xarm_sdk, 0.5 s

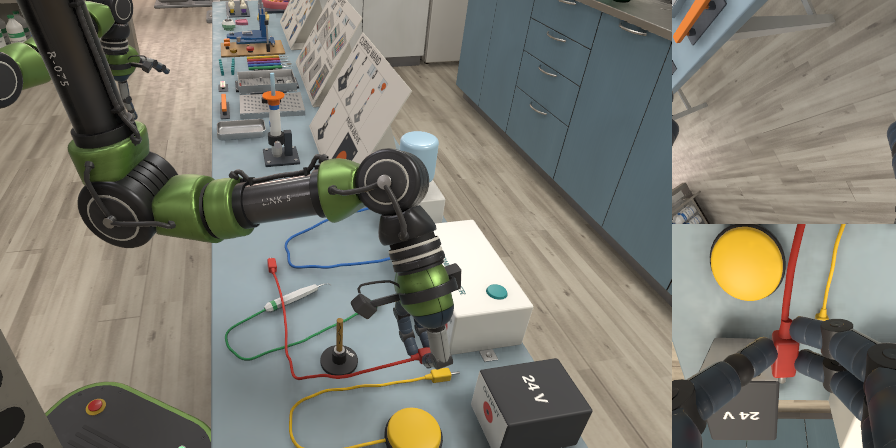R 145 -658 136, 10 -9 -99, 72 70 1, 8, tips 0 -12 143, 12 12 146, -12 13 146. L 649 245 150, 56 3 -83, -83 5 -56, 126, tips 0 75 145, 12 -74 147, -12 -74 147. Base. Camera -316 -743 664, 74 34 -58, 43 -90 1
right.set_servo_cartesian([144.9, -658.0, 136.1, 179.7, 7.9, 134.2])
right.set_gripper_position(52)
right.move_thumb(0.0, -12.5, 143.4)
right.move_index(11.5, 11.9, 146.4)
right.move_middle(-11.5, 12.8, 146.3)
left.set_servo_cartesian([648.6, 244.8, 150.0, -146.2, 2.7, -91.4])
left.set_gripper_position(850)
left.move_thumb(0.0, 75.2, 145.4)
left.move_index(11.5, -74.1, 146.5)
left.move_middle(-11.5, -74.1, 146.5)
base.move(0.0, 0.0, 0.0)

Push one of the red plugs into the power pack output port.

right.set_servo_cartesian([129.1, -709.0, 65.4, 180.3, 7.3, 134.3])
right.set_gripper_position(0)
right.move_thumb(0.0, 10.8, 131.1)
right.move_index(11.5, -9.4, 136.0)
right.move_middle(-11.5, -8.6, 136.8)
left.set_servo_cartesian([648.5, 244.9, 149.9, -146.1, 2.8, -91.4])
